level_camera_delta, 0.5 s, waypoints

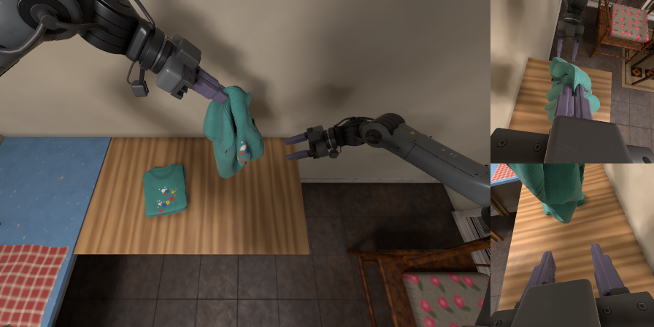R 155 594 320, -85 52 0, 0 0 100, 50. L -53 312 302, 71 71 0, 0 0 -100, 4. Base. Head 0 66. Camera 925, 0 91 41, 100 0 0

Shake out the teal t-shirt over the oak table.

R501500500500500500500 L500435500500500500496 B500500500
